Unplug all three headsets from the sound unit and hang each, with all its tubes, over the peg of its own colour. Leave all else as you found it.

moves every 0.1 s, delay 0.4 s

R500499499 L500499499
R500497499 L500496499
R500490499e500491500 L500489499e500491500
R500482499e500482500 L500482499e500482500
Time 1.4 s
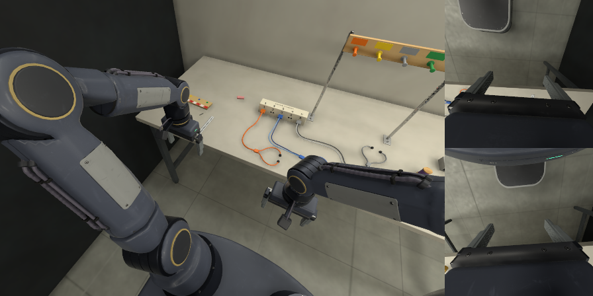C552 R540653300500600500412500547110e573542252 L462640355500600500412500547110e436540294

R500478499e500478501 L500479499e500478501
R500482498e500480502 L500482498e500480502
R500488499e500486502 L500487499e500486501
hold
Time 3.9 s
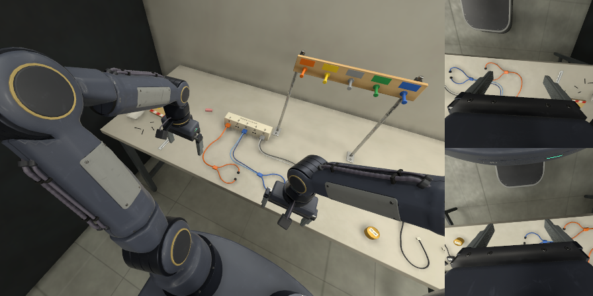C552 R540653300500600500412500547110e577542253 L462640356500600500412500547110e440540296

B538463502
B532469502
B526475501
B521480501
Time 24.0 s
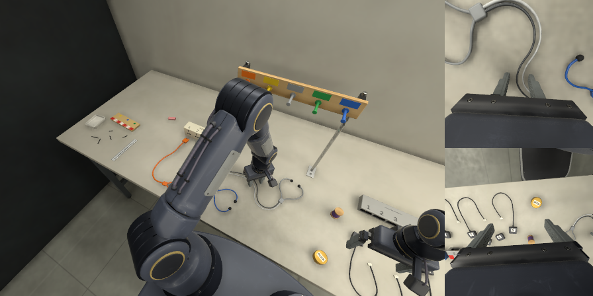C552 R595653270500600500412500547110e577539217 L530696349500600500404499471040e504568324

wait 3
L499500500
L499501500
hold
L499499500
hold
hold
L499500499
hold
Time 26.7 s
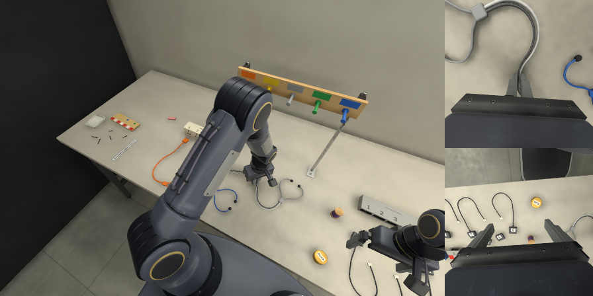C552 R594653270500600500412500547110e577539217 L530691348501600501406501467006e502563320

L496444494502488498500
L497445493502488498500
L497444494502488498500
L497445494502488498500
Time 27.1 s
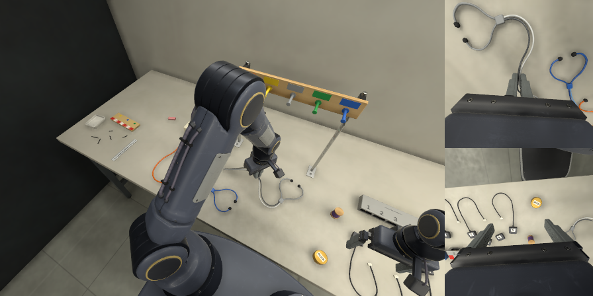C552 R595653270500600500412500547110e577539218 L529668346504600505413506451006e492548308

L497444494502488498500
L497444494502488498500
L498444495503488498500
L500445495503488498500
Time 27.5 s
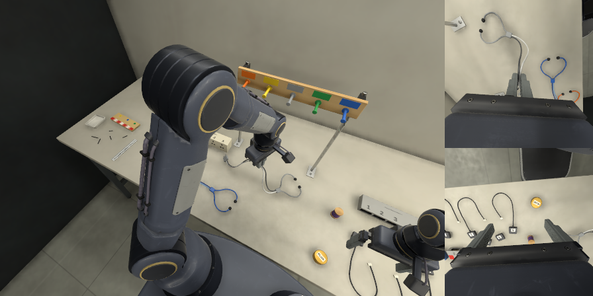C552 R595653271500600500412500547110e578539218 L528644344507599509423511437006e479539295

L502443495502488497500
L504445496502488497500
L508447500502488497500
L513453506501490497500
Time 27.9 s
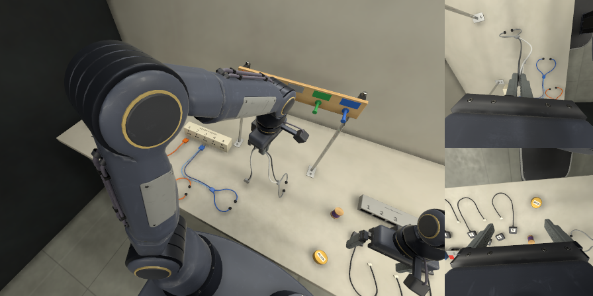C552 R595653271500600500412500547110e578539218 L527623342508599514435515426006e466535286

L516469518501494499500
L518483528501496499500
L516494529
L512499523
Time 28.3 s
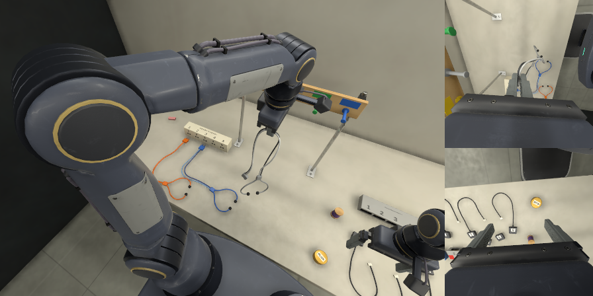C552 R595653271500600500412500547110e578539218 L530600341510598518449520416006e463534284

L505500511
hold
L499499499
hold
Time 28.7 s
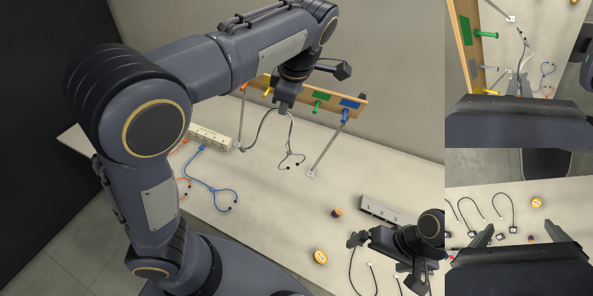C552 R595653271500600500412500547110e577539218 L537593352510598518454521414006e475536288

hold
hold
hold
hold
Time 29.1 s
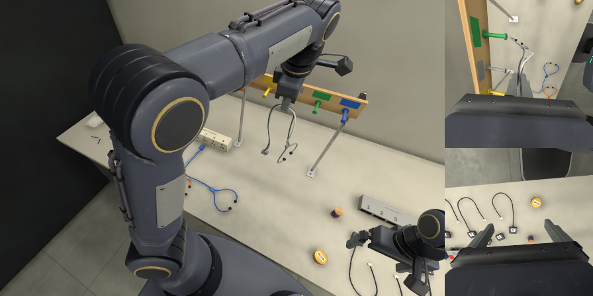C552 R595653271500600500412500547110e578539218 L538593354510598519454521414006e476537288

hold
hold
hold
hold
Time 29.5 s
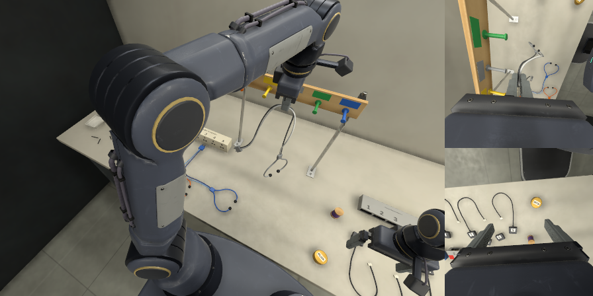C552 R595653271500600500412500547110e578539218 L538593354510598519454521414006e476537288

hold
hold
hold
L504498509500501500500
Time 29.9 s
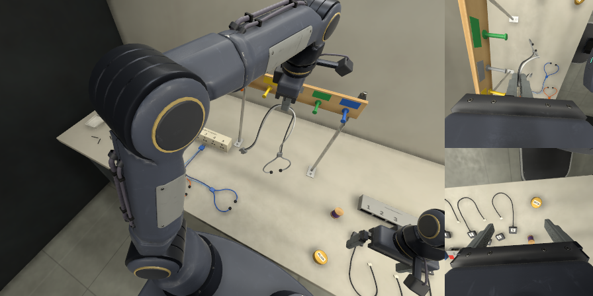C552 R595653271500600500412500547110e578539218 L538593354510598519454521414006e476537288

L509498519500502500500
L513500525
L514500526
L510503520
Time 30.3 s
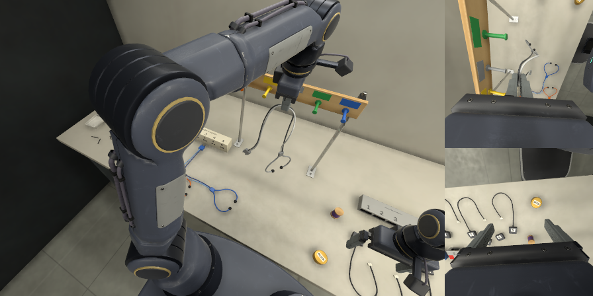C552 R595653271500600500412500547110e578539218 L539593355511598519453521414006e477537289

L506505513
L502504505
L500501501
hold
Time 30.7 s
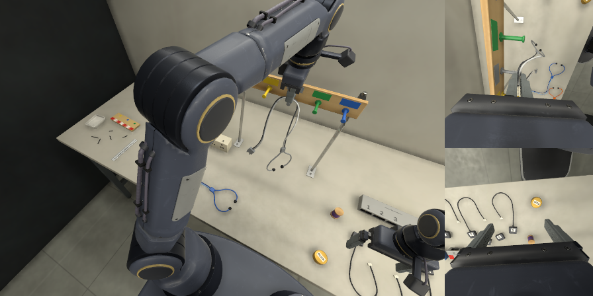C552 R595653271500600500412500547110e577539217 L545594365510598518452521415006e486542296

hold
hold
hold
hold
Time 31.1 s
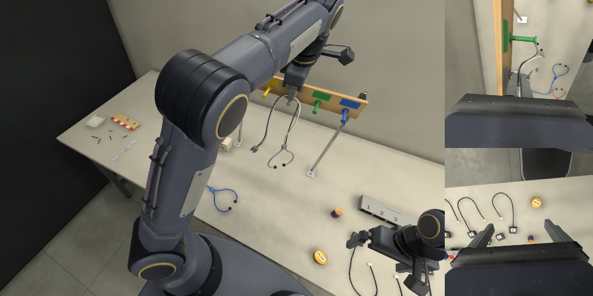C552 R595653271500600500412500547110e577539217 L546595367510598518452521415006e488542297

hold
hold
hold
hold
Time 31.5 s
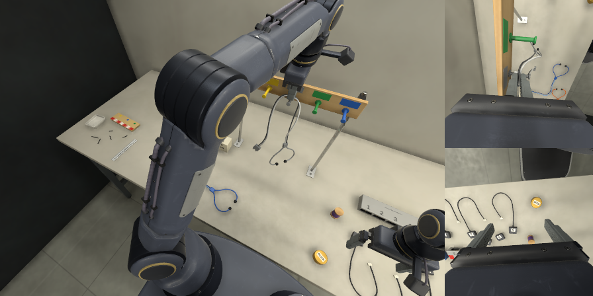C552 R595653271500600500412500547110e577539218 L546595367511598518452521415006e488542297

hold
hold
hold
hold
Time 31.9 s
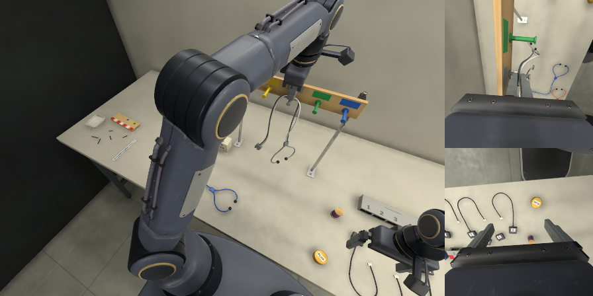C552 R595653271500600500412500547110e577539218 L546595367511598518452521415006e488542297

L499499499500500500513
hold
hold
hold
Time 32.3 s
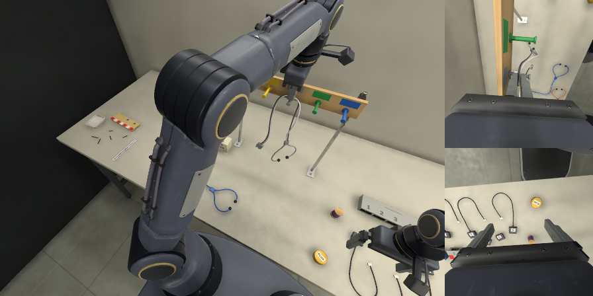C552 R595653271500600500412500547110e577539218 L546595367511598518452521415006e488542297

hold
hold
L498499499
L497492497
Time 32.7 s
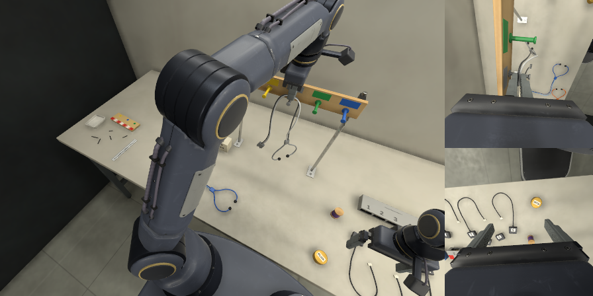C552 R595653271500600500412500547110e577539218 L546595367510598518452521415016e488542297

L495483492
L488484480
L481491468
L481497467
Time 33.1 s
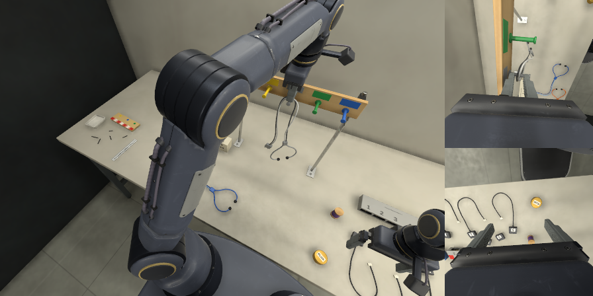C552 R595653271500600500412500547110e577539217 L546594367510598518452521415019e487542297

L484499473
L490500484
hold
hold
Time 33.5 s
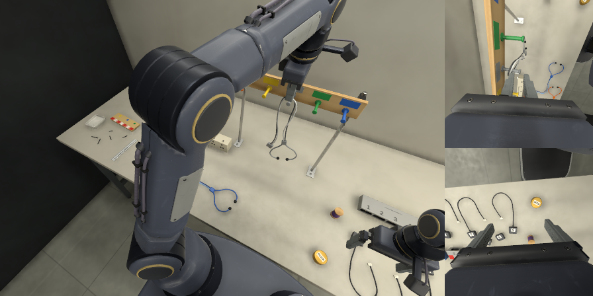C552 R595653271500600500412500547110e578539218 L540590356511598519452522415019e478537290

L499499499
hold
hold
hold
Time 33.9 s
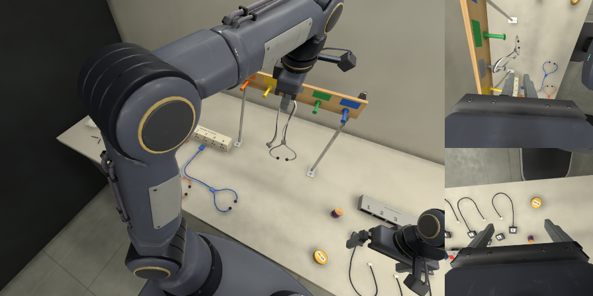C552 R595653271500600500412500547110e578539218 L537590352511598519452521415019e474536288

hold
hold
hold
hold
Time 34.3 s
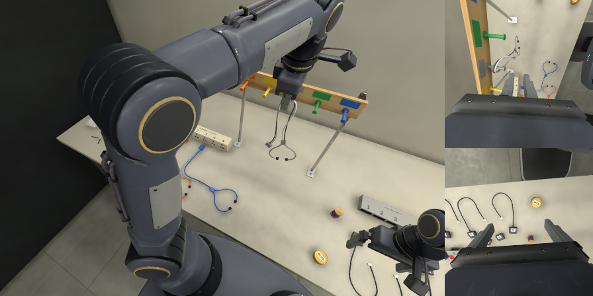C552 R595653271500600500412500547110e578539218 L537590352510598518452521415019e474536288

hold
hold
hold
hold
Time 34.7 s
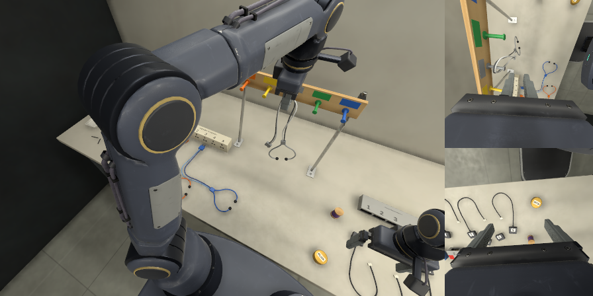C552 R595653271500600500412500547110e578539218 L537590352510598518452521415019e474536288

L490506501500503501521
L480514503500507501500
L470521506500511502500
L463527507500514503500
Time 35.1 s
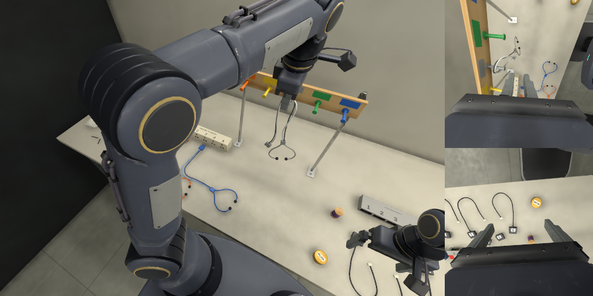C552 R595653271500600500412500547110e578539218 L537590352510598518452521415019e474536288

L459530507499515503500
L457531508499516503500
L458531508500516503500
L458531508500516503500
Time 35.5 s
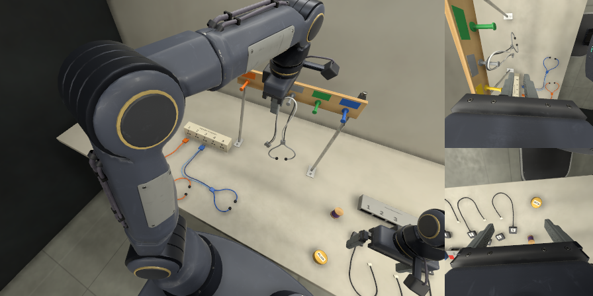C552 R595653271500600500412500547110e578539218 L526598355510598517439519423040e465535289

L457531508499516504500
L458531508499516504500
L457532508500516503500
L457532508500516503500
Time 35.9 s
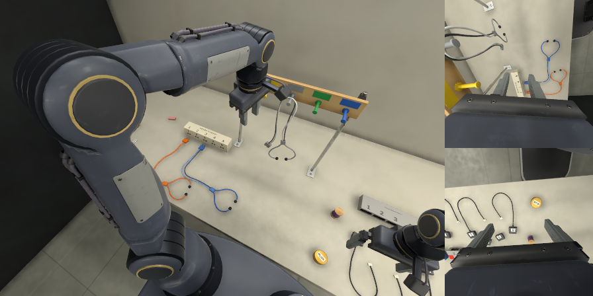C552 R595653271500600500412500547110e578539218 L511611358509599514424516437040e455536291

L457531508500516503500
L457532508499517503500
L459531508499516503500
L458531508500516503500
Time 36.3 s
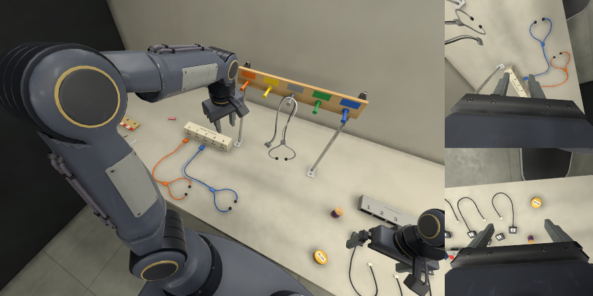C552 R595653271500600500412500547110e578539218 L493625362508599511410512457040e450537294

L458531508500516503500
L458530508499516502500
L458531508499517502500
L459530509499517502500
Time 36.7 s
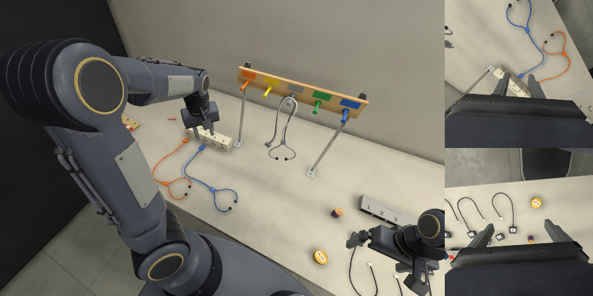C552 R595653271500600500412500547110e578539218 L472641367506600508402507483040e451538300

L459531508499516502500
L459531508499516502500
L458531508499516502500
L459530508499516502500
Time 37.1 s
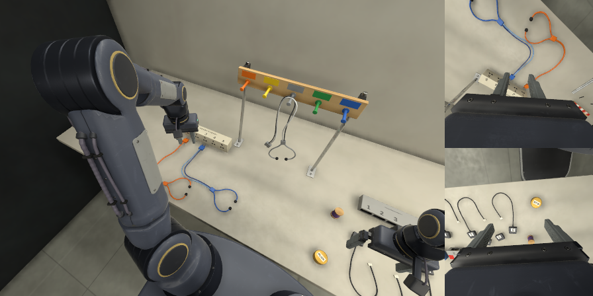C552 R595653271500600500412500547110e578539218 L455654371504600505400504508040e451543310

L459530508499516502500
L461528507500516502500
L469523505500513501500
L478516504500509501500
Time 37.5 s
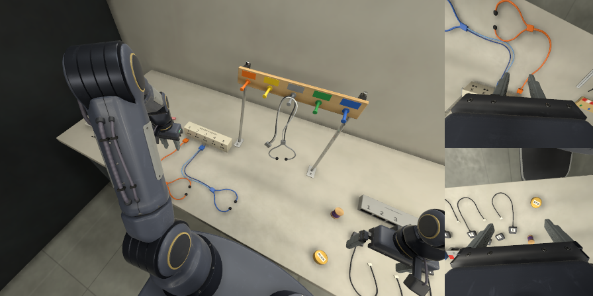C552 R595653271500600500412500547110e578539217 L437668375502600502405502531040e447551323

L488508502
L496502500
hold
hold
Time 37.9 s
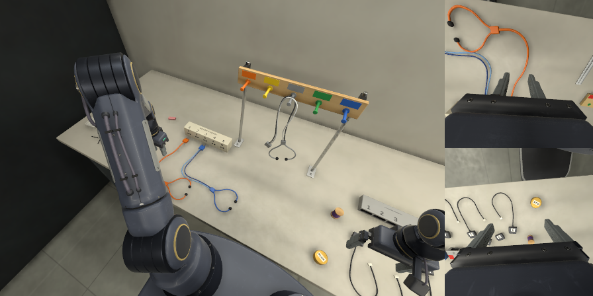C552 R595653270500600500412500547110e578539217 L424678377501600500412501547040e440559331

hold
hold
L501499499
hold
hold
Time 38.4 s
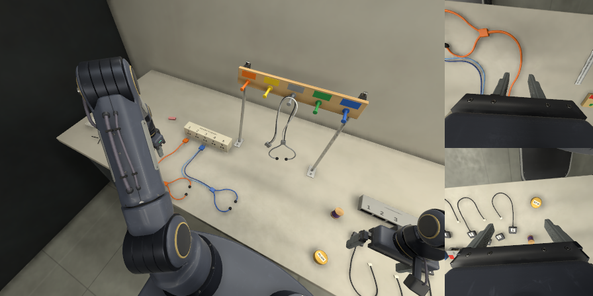C552 R595653271500600500412500547110e578539217 L422679378501600500413500549040e440560331

hold
L499508497
L497518496e500511510
L495527495
L495530495
L497526496
